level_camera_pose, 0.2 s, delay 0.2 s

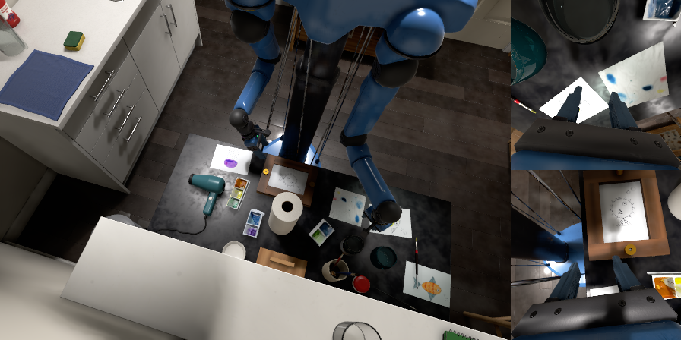R 55 1159 610, 47 87 -16, -20 -7 -98, 60. L 487 1168 291, 11 99 11, -55 -3 84, 50. Base. Camera 1244, 1 91 40, 100 -2 0
R514790403547587484480493402060 L622792323511599511445497584050 B500500500

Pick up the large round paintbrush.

L641791311509599512424499565050
